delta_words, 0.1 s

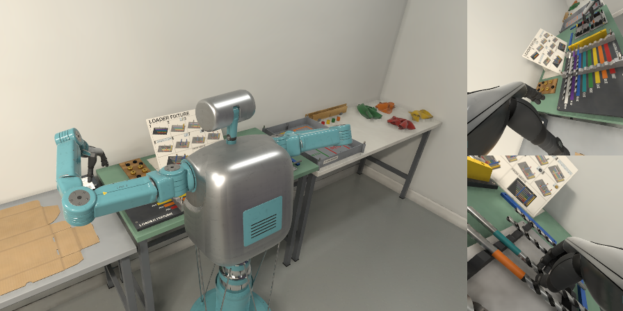R 239 938 1566, -4 100 6, -57 -7 82, 7, tips 15 37 124, 24 58 126, 6 59 125. L -505 742 1103, 0 100 0, -18 0 -98, 96, tips 15 12 123, 21 -106 124, 4 -106 125. Base. Camera 970, 3 50 86, 100 -5 0

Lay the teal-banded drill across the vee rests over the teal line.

R up 2 close 7t502517494i498490496m499492496 L right 0 B500500500
